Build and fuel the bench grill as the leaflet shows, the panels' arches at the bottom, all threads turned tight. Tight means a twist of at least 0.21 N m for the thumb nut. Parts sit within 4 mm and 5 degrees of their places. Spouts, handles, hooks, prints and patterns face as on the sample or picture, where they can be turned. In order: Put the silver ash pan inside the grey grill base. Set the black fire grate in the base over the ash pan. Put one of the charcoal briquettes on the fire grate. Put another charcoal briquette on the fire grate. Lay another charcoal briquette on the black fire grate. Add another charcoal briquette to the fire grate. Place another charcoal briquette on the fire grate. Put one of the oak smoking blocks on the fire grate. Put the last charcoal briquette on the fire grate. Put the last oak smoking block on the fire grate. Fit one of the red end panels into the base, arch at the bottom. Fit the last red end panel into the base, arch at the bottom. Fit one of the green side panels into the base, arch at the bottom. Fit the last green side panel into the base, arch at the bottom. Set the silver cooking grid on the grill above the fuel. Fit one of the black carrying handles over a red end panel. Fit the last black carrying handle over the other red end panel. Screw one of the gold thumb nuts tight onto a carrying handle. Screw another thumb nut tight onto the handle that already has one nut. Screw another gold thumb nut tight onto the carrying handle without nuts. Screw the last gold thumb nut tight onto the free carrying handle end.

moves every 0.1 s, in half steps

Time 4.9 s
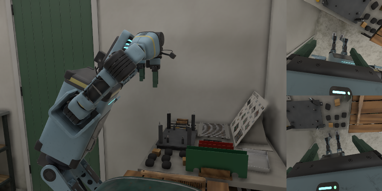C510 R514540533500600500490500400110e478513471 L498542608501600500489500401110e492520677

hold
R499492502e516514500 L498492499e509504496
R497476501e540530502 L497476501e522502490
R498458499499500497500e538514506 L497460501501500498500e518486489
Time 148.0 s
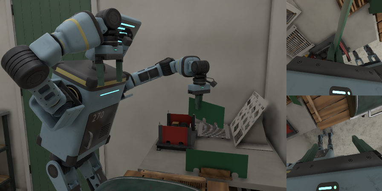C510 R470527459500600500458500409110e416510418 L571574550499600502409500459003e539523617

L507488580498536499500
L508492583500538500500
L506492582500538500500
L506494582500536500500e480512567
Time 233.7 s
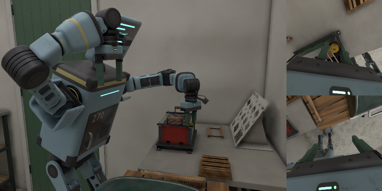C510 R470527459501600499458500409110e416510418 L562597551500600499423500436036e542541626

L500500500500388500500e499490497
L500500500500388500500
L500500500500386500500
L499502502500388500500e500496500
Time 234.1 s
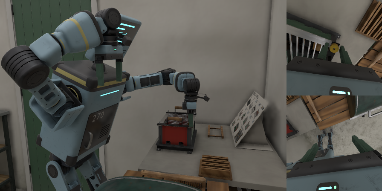C510 R470527459500600499458500409110e416510418 L562597551501600500496500400036e542540626

L500500500500388500500
L500498500500386500500
L500498500500386500500e498490499
L500500500500388500500
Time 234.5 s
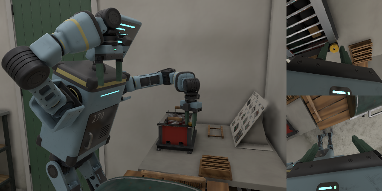C510 R470527459501600499458500409110e416510418 L562597551500600500564500423036e541538626

L500500500500394500500
L498502499500418500500
L500500500500448500464e499494502
L500500500500478500500
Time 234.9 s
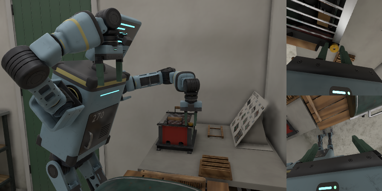C510 R470527459500600499458500409110e416510418 L562597551500600500598500483033e541537626

L500500500500502500500
L500498500500546500500
L500498500500586500500
L500500500500604500500e500500500
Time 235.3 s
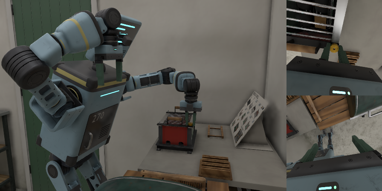C510 R470527459501600499458500409110e416510418 L562597551500600500589500455025e541538626

L500500500500610500500
L500500500500610500500
L500500500500608500500
L500500500500608500500e500502500
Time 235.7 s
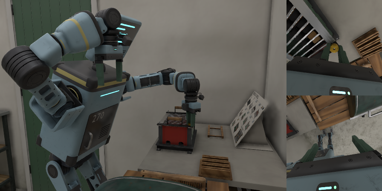C510 R470527459500600499458500409110e416510418 L562597551501600500530500404025e542539626

L500500500500610500500
L500500500500610500500
L500500500500608500500e501504498
L500500500500608500500
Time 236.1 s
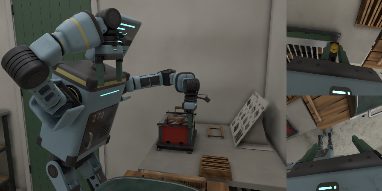C510 R470527459500600499458500409110e416510418 L562598551501600500451500413025e542540626

L500500500500608500500
L500500500500608500500e501502498
L500500500500610500500
L500500500500610500500
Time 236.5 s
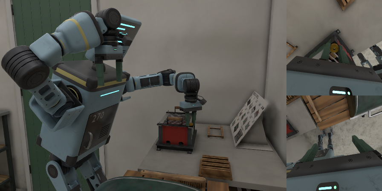C510 R470527459500600499458500409110e416510418 L562598551501600500403501475025e542541626

L500500500500608500500
L500500500500610500500e500500500
L500500500500608500500
L500500500500610500500
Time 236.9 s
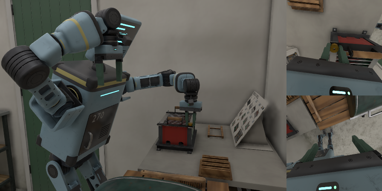C510 R470527459501600499458500409110e416510418 L562598551501600500410501543025e542542626

L500500500500608500500
L500500500500610500500e500500500
L500500500500608500500
L500500500500594500500
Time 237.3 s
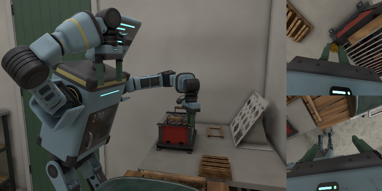C510 R470527459501600499458500409110e416510418 L562598551500600499476501597027e542543626

L500500500500574500500
L500500500500544500500
hold
L500500500500504500500
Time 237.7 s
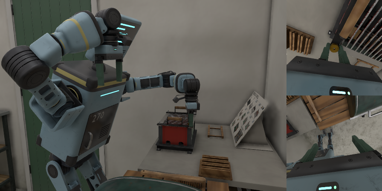C510 R470527459500600499458500409110e416510418 L562598551500600500510500599027e542544626

hold
hold
L500500500500508500500
L500500500500514500500
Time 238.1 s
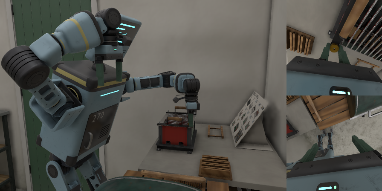C510 R470527459500600499458500409110e416510418 L562598551500600500513500599027e542544626

L500500500500512500500
hold
hold
L500500500500530500500e500494500
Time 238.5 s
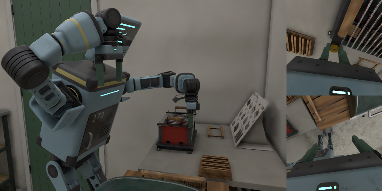C510 R470527459500600499458500409110e416510418 L562598551500600500518500598027e542544626

L500500500500556500500
L500500500500544500500
hold
hold
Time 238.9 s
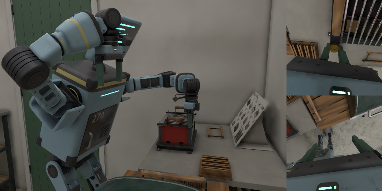C510 R470527459500600499458500409110e416510418 L562598551500600500543500590026e542544626

hold
L500500500500504500510
hold
hold
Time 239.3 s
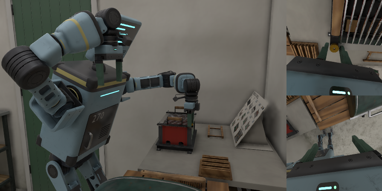C510 R470527459501600499458500409110e416510418 L562598551500600500544500590036e542544626

hold
L500494500
L500482500
L499470506500496500500
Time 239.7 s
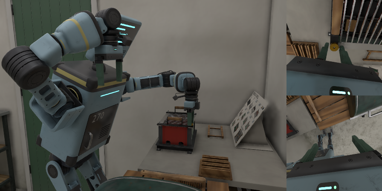C510 R470527459500600499458500409110e416510418 L562595551500600500544500590036e542543626

L498458520500488500500
L498456543500476500506
L498460575500460500500e475482568
L497468597500450500500e464486587
